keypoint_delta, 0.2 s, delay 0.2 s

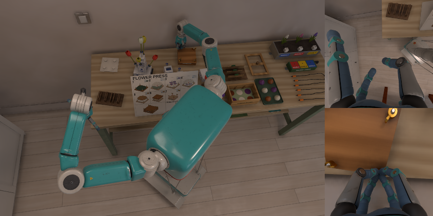R 190 1332 1196, 1 100 -1, -83 1 56, 4, tips 0 -10 122, 9 0 122, 0 8 122, -7 0 122. L -335 980 445, -25 94 21, 64 0 76, 24, tips 0 19 123, 94 0 110, 0 -18 123, -96 0 108. Base. Camera 1390, 4 89 45, 100 -4 0

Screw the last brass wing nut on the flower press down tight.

R500513499496501503504501498t500507496i489500494m500489494r512500493 L500500500503500503497500496t500499500i502500498m500499500r500500500 B500500500
